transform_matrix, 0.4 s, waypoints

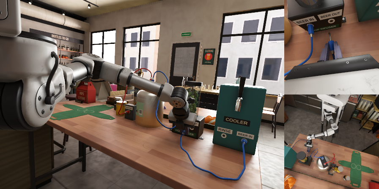R 861 -4 57, 59 12 -80, 21 -98 0, 16. Camera 202 -344 327, 71 69 -15, 70 -71 6
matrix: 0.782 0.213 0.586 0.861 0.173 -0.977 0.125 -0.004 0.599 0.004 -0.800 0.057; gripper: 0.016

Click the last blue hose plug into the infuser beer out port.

matrix: 0.787 0.174 0.592 0.870 0.142 -0.985 0.101 -0.002 0.600 0.005 -0.800 0.053; gripper: 0.001
